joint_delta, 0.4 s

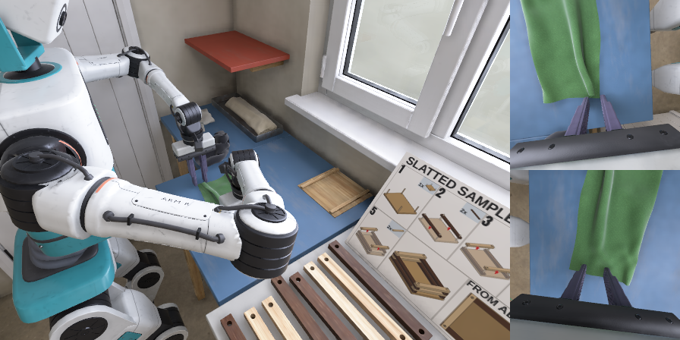R joints 79 43 -103 110 -105 74 -21, 400 -177 776, 0 0 -100, 100 1 0, 41. L joints 79 33 -104 111 -106 75 -9, 378 113 778, 0 0 -100, -100 0 0, 27. Torso joints 351. Base. Camera 147 -648 1452, 40 66 -63, 85 -52 -1

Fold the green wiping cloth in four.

R498505498515493500511514 L497501498506495499506508 B500500500
